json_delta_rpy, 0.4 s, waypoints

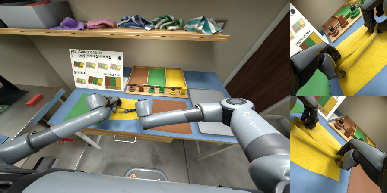R 491 63 837, 3 1 -100, 100 10 3, 0, tips 18 45 120, 25 58 125, 6 54 122, -14 43 57. L 499 235 836, 1 -1 -100, -99 15 -2, 50, tips 16 -14 123, 27 -81 125, 6 -81 125, -16 -81 121. Base. Head 5 49. Camera 126 6 1397, 66 5 -75, 8 -100 0

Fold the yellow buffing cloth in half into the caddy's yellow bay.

{"right": {"position": {"x": 1.3, "y": 0.4, "z": -2.3}, "rotation": {"roll": 0.0, "pitch": 0.2, "yaw": 0.0}, "thumb": {"thumb_x": 4.1, "thumb_y": 26.0, "thumb_z": -14.4}, "index": {"index_x": -2.0, "index_y": -21.2, "index_z": -9.2}, "middle": {"middle_x": 0.0, "middle_y": -12.9, "middle_z": -7.2}, "ring": {"ring_x": 0.1, "ring_y": 0.0, "ring_z": -0.1}}, "left": {"position": {"x": 2.3, "y": 0.4, "z": -3.6}, "rotation": {"roll": -0.1, "pitch": -0.4, "yaw": 0.0}, "grip": 0.53, "thumb": {"thumb_x": 1.8, "thumb_y": 0.2, "thumb_z": 0.0}, "index": {"index_x": -0.5, "index_y": -0.6, "index_z": 0.0}, "middle": {"middle_x": 0.0, "middle_y": 0.1, "middle_z": -0.1}, "ring": {"ring_x": -0.2, "ring_y": -0.1, "ring_z": 0.0}}}
